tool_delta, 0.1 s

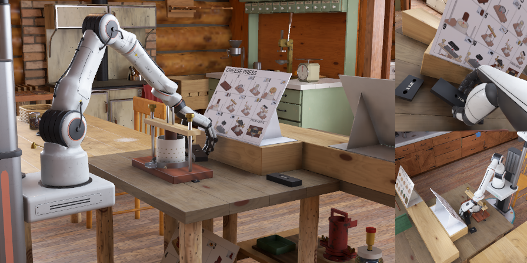R -4 511 2323, -1 100 6, 98 0 21, 44, tips 22 36 176, 29 101 178, 6 101 177, -18 101 173, -39 101 155. Base. Camera 567, 0 18 98, 100 0 0

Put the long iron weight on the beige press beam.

R502499442500500496485t502528492i500483496m500494498r500496499l500500500 B500500500
